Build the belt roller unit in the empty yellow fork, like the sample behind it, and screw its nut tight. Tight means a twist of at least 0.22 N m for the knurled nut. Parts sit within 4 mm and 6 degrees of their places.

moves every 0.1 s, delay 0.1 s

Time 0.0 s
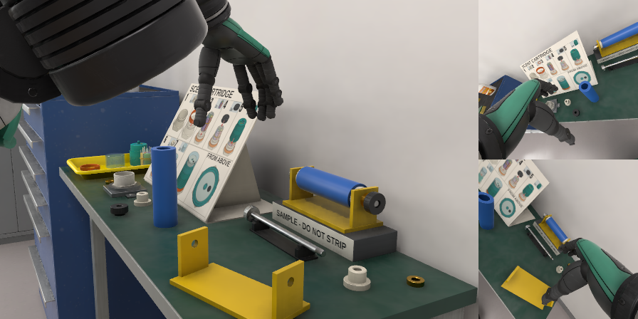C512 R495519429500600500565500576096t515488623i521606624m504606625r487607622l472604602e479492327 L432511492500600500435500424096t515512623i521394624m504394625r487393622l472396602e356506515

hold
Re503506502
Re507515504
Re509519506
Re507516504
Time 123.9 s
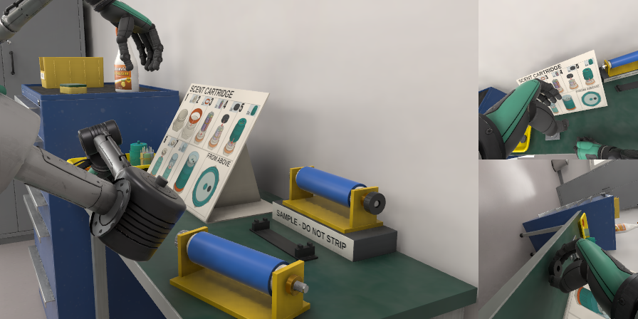C512 R432580515536586535432499573030t515524624i523569625m506570625r490540564l479539558e466549406 L447505520512598487427500431046t515483624i521423626m504423625r488423622l473421609e351502520

Rm499485494
Ri498485496r500500497
R500501499r500500497l500500498
R500500499
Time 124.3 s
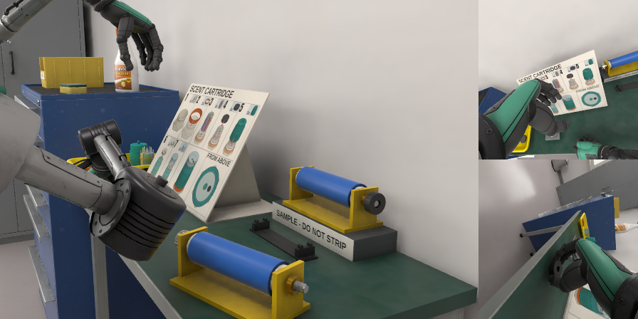C512 R432580515536586535432499573030t515524624i524569625m506569625r491540561l480539555e466549406 L447505520512598487427500431046t515483624i521423626m504423625r488423622l473421609e351502520

R501495499r499501497l500500498
R501490499
R502482498501501501500t502524493i499488497m500488496l500501498
R504476494501501502500t502521494i499490498m500490497r500501499
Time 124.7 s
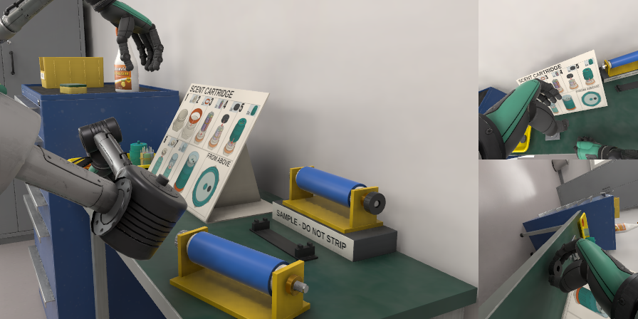C512 R432578514537586534432500573030t515524625i524569625m506569625r490541558l479539553e466548406 L447505520512598487427500431046t515483624i521423626m504423625r488423622l473421609e351502520

R509470488502502503500r500501499l500501499
R515465481504503505500m499489496r500501499l500501499 L500500499
R522464472506504508500t502523493i498488497m499488496r500501499 L502503496499500499500
R527465465508505510500t503526492i498487496m499487495r500501499l500501499 L503507491498500498500e495503501
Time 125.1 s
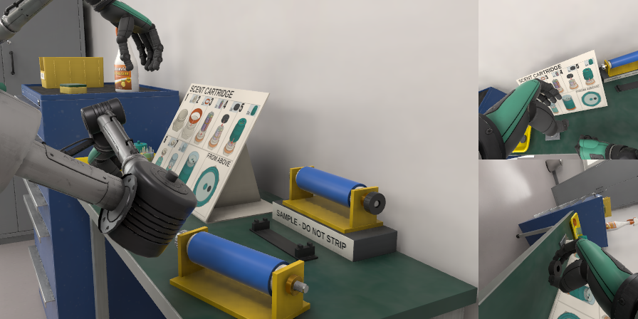C512 R435567510534587536434494575030t516524625i524569626m506570625r490542557l478540551e471546402 L447505520512598487427500431046t515483624i521423626m504423625r488423622l473421609e351502520

R531469460508506511500t503528490i498485495m500485494e522501450 L505514482495499496500e495506501
R532473458508506512500t503530490l500501500e519500444 L507520474493499495500
R534478456508506513500e514499438 L509527466490498493500
R536483454509507514500e509499432 L510531460488498492500
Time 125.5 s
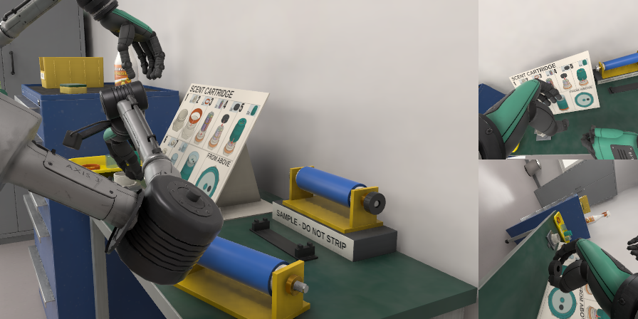C512 R445555497525587543441478578030t516524624i524568625m506569625r490543556l478541551e479547383 L448509515516597483428499431046t515483624i521423626m504423625r488423622l473421609e349505520

R537487453509507514500 L511534458487498491500
R537491452509507515500 L512534457487498491500
R537494452508507515500 L512535457487498491500
R537497452508506516500 L512535457487498491500
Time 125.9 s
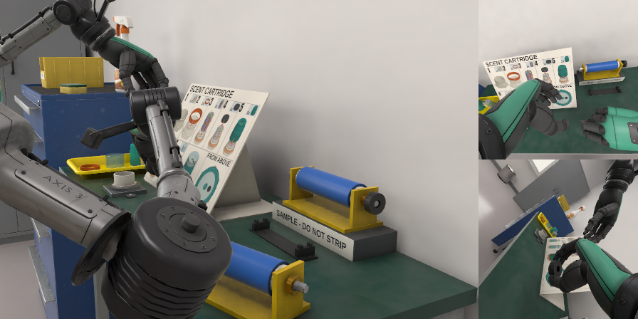C512 R461548477511584554457455578030t516524625i524568625m507569625r490543556l478542551e481545354 L454523497529590466430496429046t515483624i521423626m504423625r488423622l473421609e348513521

R535499455507506515500 L511533460488498492500
R533501458506506514500 L510530463489499493500e502521496
R530502463505505513500 L509527467490499493500e502519496
R527502468505505511500 L507524471491499494500
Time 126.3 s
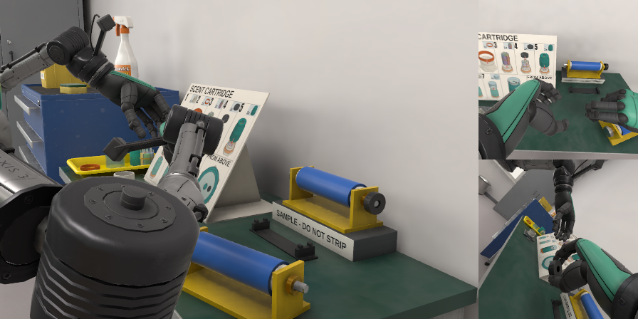C512 R474547459499579562474440576030t516524625i524568625m507569625r490543556l478542551e477531328 L459536479540579453431492428046t515483624i521423626m504423625r488423622l473421609e348523519

R523502473504504509500 L506521475492499495500
R521501475504503509500 L506518478493499495500
R525501470504503511500e473528485 L507522473492499495500
R532501461505505514500 L510530465490499494500
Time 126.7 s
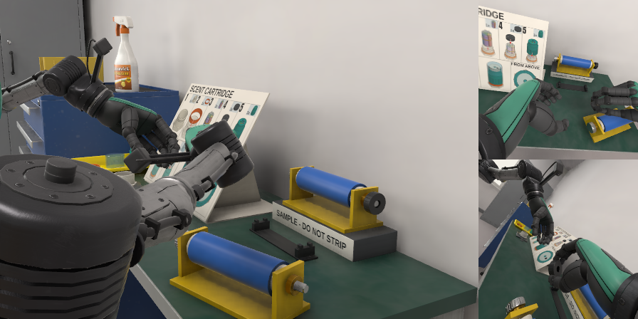C512 R483547447492574567487433573030t516524625i524568625m507569625r490543556l478542551e470528318 L462544468546569445431489428046t515483624i521423626m504423625r488423622l473421609e350531517

R538503453505506516500 L512536460488499493500
R539505450505506517500 L513539460489498493500
R539507450505505518500e476522496 L512538466491498494500e508535479
R538508451505505518500e481521502 L511536473494499496500
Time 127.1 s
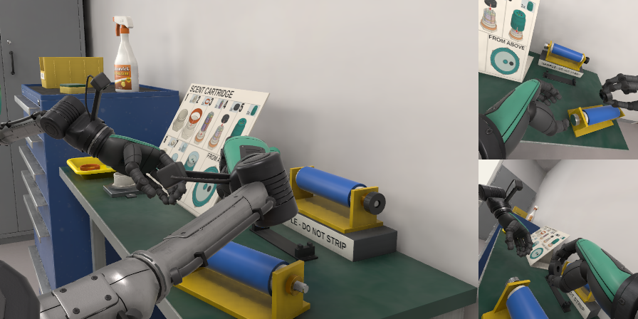C512 R497547431482566573506427568030t516524625i524568625m507569625r490543556l478542551e456542313 L467557453553556436431484429046t515483624i521423626m504423625r488423622l473421609e353544511

R538510451505505518500e486523508 L510530482496500498500
R538512452505504518500e492522512 L508521489
R538516452504503518500e498520515 L504513495
R537518453504503518500e504513514
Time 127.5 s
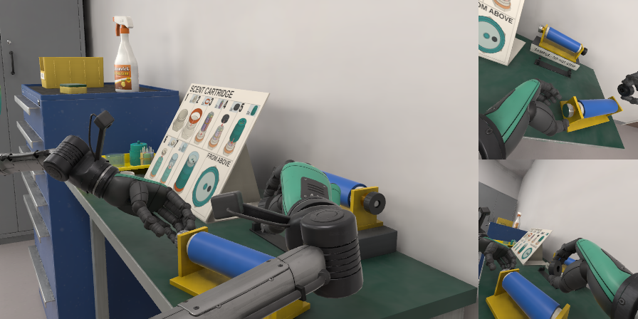C512 R511550411472555579528426561030t516524625i524568625m507569625r490543556l478542551e450551315 L471569444555549433431482430046t515483624i521423626m504423625r488423622l473421609e356553504

R533521456504503517500e507512515
R528526462503503515500e509508514
R520530473502502513500 L500500500
R511530483501501509500
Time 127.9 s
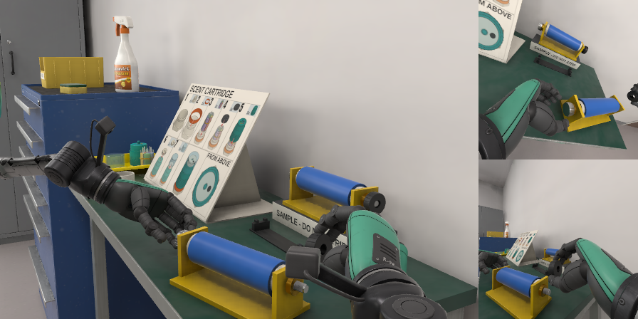C512 R524558394464543583547432556030t516524625i524568625m507569625r490543556l478542551e452556321 L471570444555549433431482430046t515483624i521423626m504423625r488423622l473421609e356554504

R503527493501501506500
R499520499t503528491i498487497m499487495
R497512502t502522494i498490498m499490497
R498505502
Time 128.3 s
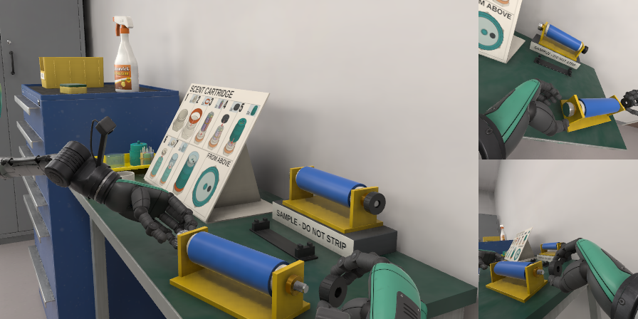C512 R527568390461537584554435554030t516524625i524568625m506569625r490543556l478542551e454558325 L472570444555549433431482430046t515483624i521423626m504423625r488423622l473421609e356554504

hold
Ri499489497
R500500500
hold
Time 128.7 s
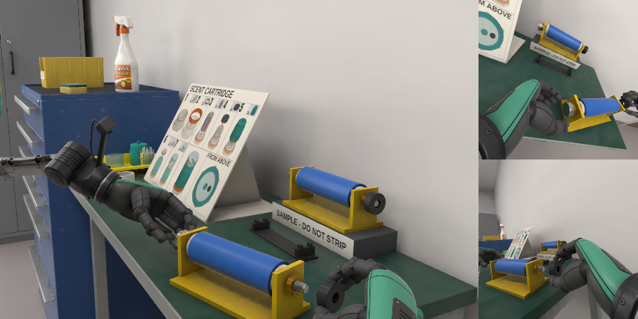C512 R527569391461538584554435554030t516524625i523569625m506569625r490543556l478542551e453558325 L472570444555549433431482430046t515483624i521423626m504423625r488423622l473421609e356554504

hold
hold
R499500501 L502500499t500498500i500502500r500503500l500503500
R497500502501499501500 L504500497500500499500t500494500i500504500m500501500
R496501503502499502500 L506499494t500497500m500502500r500502500l500502500
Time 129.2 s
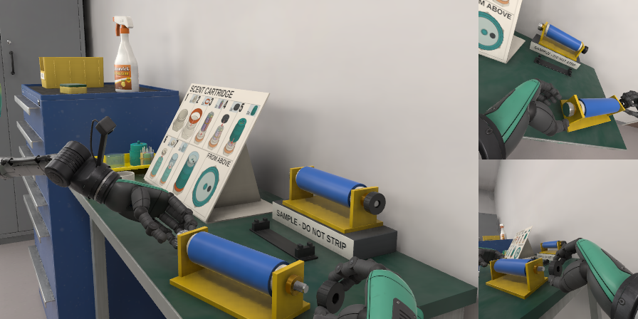C512 R526569391461538584554435554030t516524625i523569625m506569625r490543556l478542551e453558325 L472570444555549433431482430045t515483624i521423626m504423625r488423622l473422609e356554504

R495501504502499502500 L507499492t500497500m500501500r500501500l500501500
R495501505502499502500e496508506 L507499493t500492499i500505499m500503500r500501500
R495501505502499503500e495509508 L505500495t500501500i500500499
R496501504 Lt500502500i500499500
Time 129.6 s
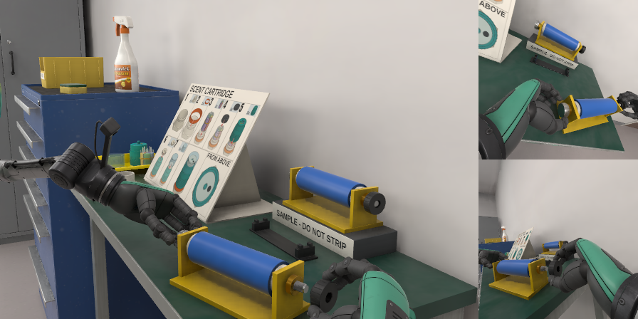C512 R525570392459535584555436553030t516524625i523569625m506569625r490543556l478542551e452560326 L475570441556549433431483430037t515478624i521428626m504425625r488426622l473424609e359555502

R497500503502500501500
hold
hold
hold
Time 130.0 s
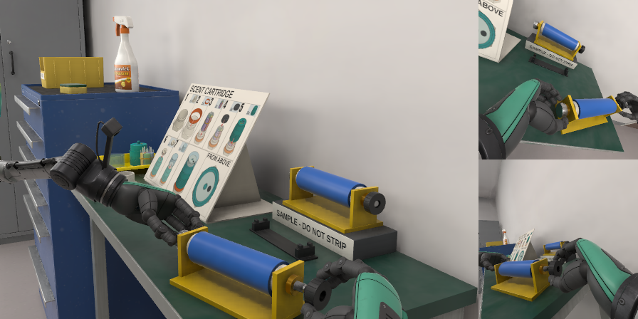C512 R523570394457531585556436552030t516524625i523569625m506569625r490543556l478542551e451562328 L475570441556549433431483430038t515480624i521426626m504427625r488426622l473424609e360555501

Lt500496500i500506500m500505500r500505500l500505500
hold
Lt500496500i500506500r500505500
Lt500499500i500506500m500505500r500505500l500505500
Lt500501500i500506500r500505500l500505500
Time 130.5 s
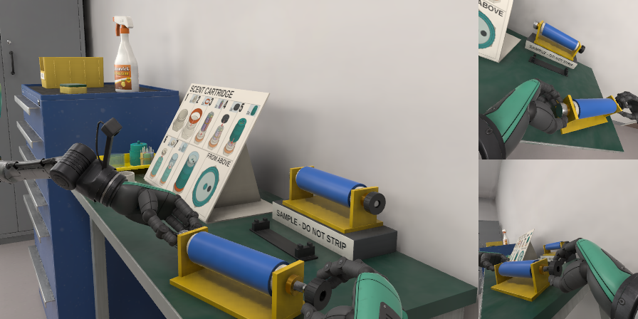C512 R523570394458531585556436552030t516524625i523569625m506569625r490543556l478542551e451562328 L475570441556549433431483430030t515477624i521432626m504432625r488431622l473429609e360555501

Li500504500m500505500r500505500l500505500
Lt500499500m499500500r500506500l500505500
Lt501487498i499506498m500501499r500505500l500506500
Lt502476494i499512496m500504498l500504500
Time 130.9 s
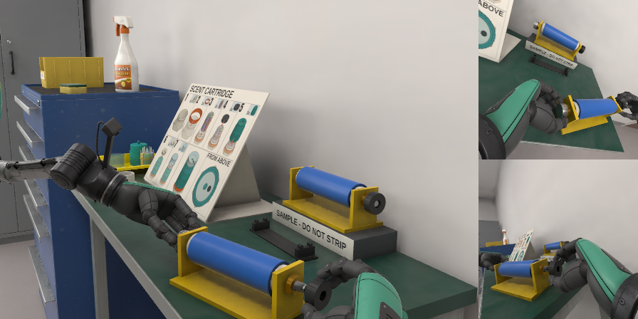C512 R523570394458531585556436552030t516524625i523569625m506569625r490543556l478542551e451562328 L475570441556549433431483430028t515479624i521435626m504435625r488437622l473434609e360555501

Lt503469490i499517494m500507497
R499500500
Rt501522494 Lt503471490i499519494m500509497r500502500l500502500
R498500501
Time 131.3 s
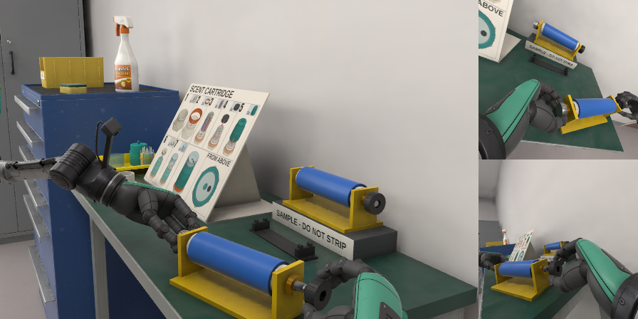C512 R523570394458531585556436552030t516524625i523569625m506569625r490543556l478542551e451562328 L475570441556549433431483430024t515474624i521435626m504435625r488440622l473438609e360555501

R498500503 Li499519493
R497500503 Lt502471490
R497500503
R497499503
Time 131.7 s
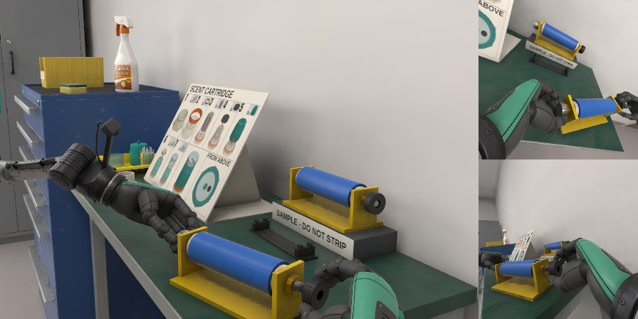C512 R522570395458531585556436552030t515524625i523569625m506569625r490543556l478542551e450562328 L475570441556549433431483430024t515475624i522436626m503436625r488442622l473440609e360555501

R497499503
R496500503
R496500503
R497499503
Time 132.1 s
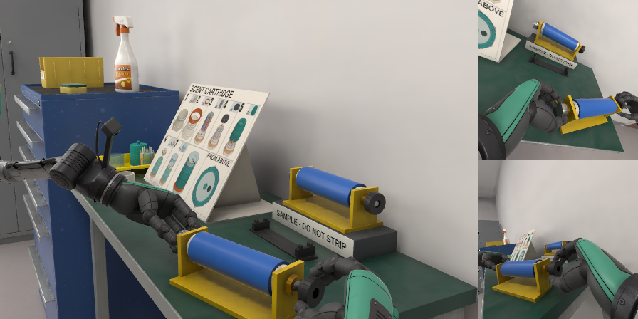C512 R521570396458531585556436552030t515524625i523569625m506569625r490543556l478542551e449563328 L475570441556549433431483430024t515475624i522436626m503436625r488442622l473440609e360555501

R498499502
hold
R499500500
Rm500489496
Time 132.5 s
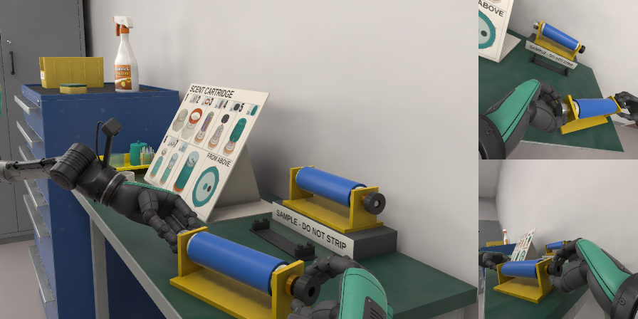C512 R520570397458531585556436552030t515524624i523569625m506570625r490543556l478542551e448563328 L475570441556549433431483430024t515475624i522436626m503436625r488442622l473440609e360555501

Rt502521494
Rt502524493i499488497m500487495
R500499500495500505500t503528490i498486496m500485494
R501499501486500514500t503530490i498485496m500484494
R502498502475500525500
R503498502465500534500e522447463
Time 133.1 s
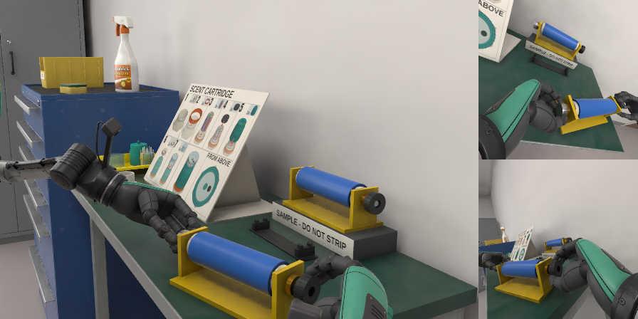C512 R520570397456533583559441555030t514524624i523568625m506570625r490543556l478542551e449561325 L475570441556549433431483430024t515475624i522436626m503436625r488442622l473440609e360555501

R503499503459500540500
R503500505457500542500
R502501505461500537500e547429503
R501501502470500527500
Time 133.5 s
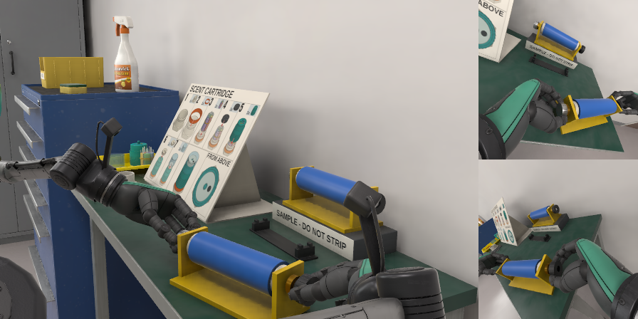C512 R521570397436543564572505569030t515525624i523568625m506570625r490543556l478542551e461537314 L475570441556549433431483430024t515474624i522436626m503436625r488442622l473440609e360556501

R501501500478500520500e522476514
R501502500482500517500
R501502501483500516500
R501502501482500517500t503523493i499489497m499488495
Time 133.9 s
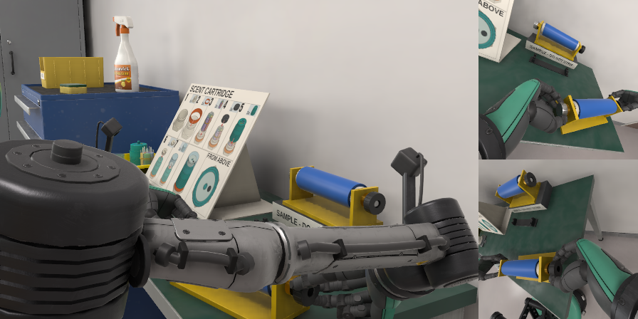C512 R521570398419537546559559555030t515524624i523568625m506569625r490543556l478542551e473525320 L475570441556549433431482430024t515474624i522436626m503436625r488442622l473440609e360556501

R501502501479500520500t503524493i498488497
R501502501481500518500t503527491i498487496m499486494
R500501501489500510500t503530489i498485495m500485494
R499500500496500503500
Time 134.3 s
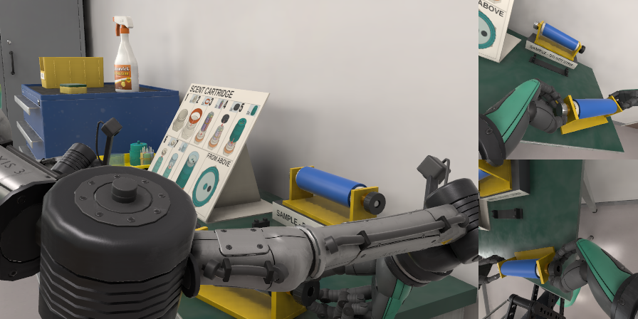C512 R521570398411526538540584536030t516524625i523568625m506569625r490543556l478542551e479532332 L475570441556549433431483430024t515474624i522435626m503436625r488442622l473440609e360555501

Ri498486496
Rt503530490
R500500500501497499500t502517496i499492498m499491497
R501499500503493497500t500502500i500499500m500499500
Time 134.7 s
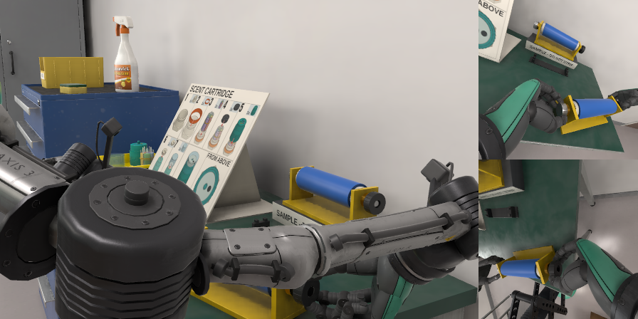C512 R521570398410525537538587532030t516524624i524568625m507569625r490543556l478542551e479533333 L475570441556549433431483430024t515474624i522435626m503436625r488442622l473440609e360555501

R501498499508492491500t500499500i500501500m500501500
R500497498516495483500t499499500i500502500m500502500
R499497498520498480500t499499500i500502500m500502500e485484467
R499497498517500484500t499498500i500502500m500503500
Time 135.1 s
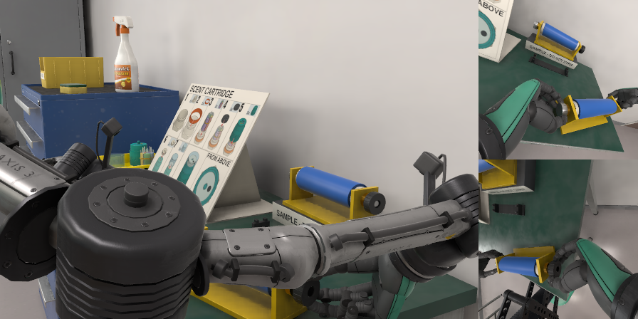C512 R521570398411532532544578545034t517522625i524570625m507571625r490543556l478542551e478532331 L475570441556549433431482430024t515474624i522436626m503436625r488442622l473440609e360555501

R499497499513501488500t499495500i500505500m500505500r500498502l500499501
R499498500510501490500t499496500i500505500m500504500r500498506l501498505
R499498499509500491500i500503500r500499505l500498504e495482487
R500499499509500491500r500499504l501498504
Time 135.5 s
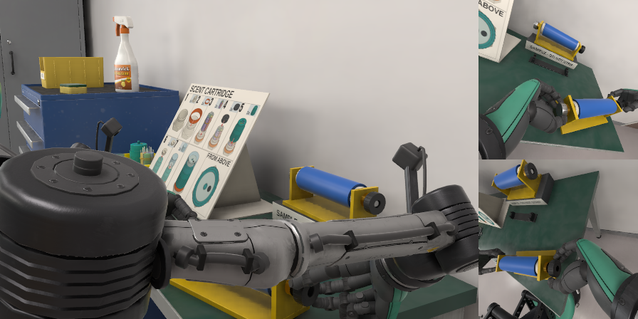C512 R521570397418541539557558558043t515518625i524575626m507576625r490541558l478541552e474526322 L475570441556549433431483430024t515474624i522435626m503436625r488442622l473440609e360555501

R499499499510500491500r500500502l501499504
R499499499510500491500r500500502l501499504e495483491
R499499500509500492500t500501500r500500502l500500503
R499499500510500491500r500500502e488512491
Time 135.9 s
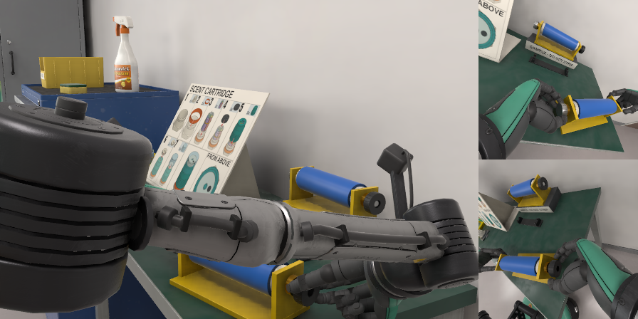C512 R521570397423546545563542565044t515517625i524576626m507576625r490541562l479539558e472518318 L475570441556549433431483430024t515474624i522435626m503436625r488442622l473440609e360556501

R498500499517500484500r500500502 Lt501471490i498520493m501508498
R498500496524501477500r500500502
R497500495529501472500r500500502
R496499495534500466500
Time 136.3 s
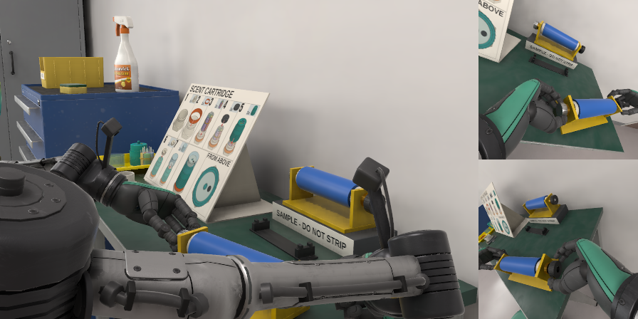C512 R521570397434550556569511571043t515518625i524576626m507576625r490540565l478539559e464530313 L475570441556549433431483430024t515474624i521435626m503436625r488442622l473440609e360555501

R496501496540499461500e463570523
R496503497543499459500e473569542
R496504499543499460500e487561558
R496504501537499465500 L500500500500500500500
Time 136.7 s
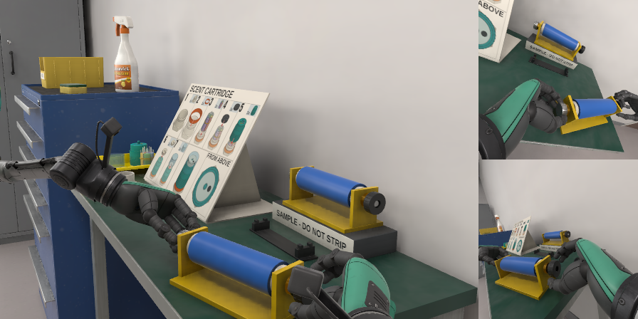C512 R521570396456545578560451563043t515518625i524576626m507576625r490540566l478539559e449557321 L475570441556549433431483430024t515474624i521435626m503435625r488442622l473440609e360556501

R497503502528499473500
R498501502516499485500
R499500502
R500499501501499499500
